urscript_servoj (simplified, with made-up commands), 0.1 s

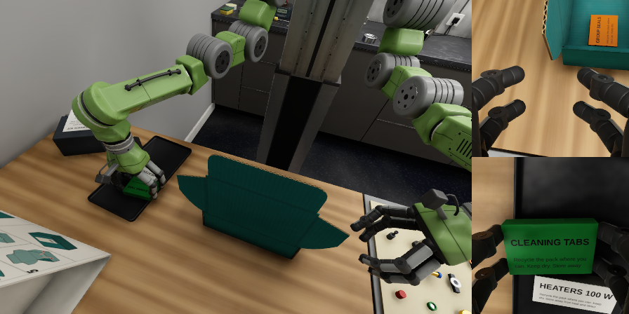R joints 20 27 52 16 45 -118 107, 605 -367 906, 0 9 -100, 5 -99 -9, 80, tips 19 -48 147, 18 48 147, -18 47 147, -18 -48 147. L joints 14 21 64 21 87 -125 42, 647 162 1039, 18 -65 -73, -98 -9 -15, 47, tips 18 32 147, 18 -32 146, -18 -33 147, -18 31 146. Torso joints 731. Base. Camera 879 -53 1427, -67 -15 -73, -30 95 9
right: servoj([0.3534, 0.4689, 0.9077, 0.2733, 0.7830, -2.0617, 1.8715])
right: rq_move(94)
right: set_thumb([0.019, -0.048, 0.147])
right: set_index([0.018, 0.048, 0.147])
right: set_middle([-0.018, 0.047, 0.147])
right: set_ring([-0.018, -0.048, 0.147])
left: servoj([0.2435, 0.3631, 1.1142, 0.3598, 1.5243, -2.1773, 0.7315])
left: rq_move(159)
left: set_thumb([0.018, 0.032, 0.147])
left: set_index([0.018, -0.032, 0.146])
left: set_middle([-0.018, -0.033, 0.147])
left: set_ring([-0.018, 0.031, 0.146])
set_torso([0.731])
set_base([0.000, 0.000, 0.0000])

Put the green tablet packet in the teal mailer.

right: servoj([0.3527, 0.4618, 0.9556, 0.2579, 0.8044, -2.0995, 1.8955])
right: rq_move(124)
right: set_thumb([0.019, -0.040, 0.147])
right: set_index([0.018, 0.036, 0.147])
right: set_middle([-0.018, 0.035, 0.147])
right: set_ring([-0.018, -0.034, 0.147])
left: servoj([0.2437, 0.3617, 1.1158, 0.3602, 1.5248, -2.1780, 0.7319])
set_base([0.000, 0.000, 0.0004])
